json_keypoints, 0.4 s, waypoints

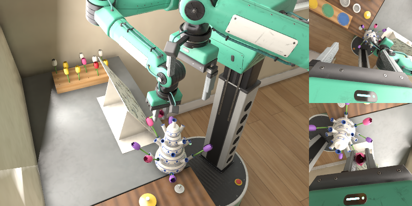R 487 31 1141, 5 -14 -99, 94 -32 9, 24. L 541 180 1419, 1 -1 -100, 0 -100 1, 110. Base. Camera 980 517 1862, -50 -52 -69, -73 68 2
{"right": {"points": [480.7, 47.8, 1259.5, 466.2, 38.3, 1138.7, 507.5, 24.2, 1142.8]}, "left": {"points": [540.8, 181.2, 1538.7, 541.4, 115.4, 1419.2, 541.5, 245.4, 1418.3]}, "base": [0.0, 0.0, 0.000]}

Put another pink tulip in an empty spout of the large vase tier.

{"right": {"points": [454.7, 167.3, 1187.3, 434.0, 157.0, 1067.6, 476.7, 155.1, 1068.0]}, "left": {"points": [540.6, 181.5, 1538.7, 541.3, 115.8, 1419.1, 541.4, 245.8, 1418.3]}}
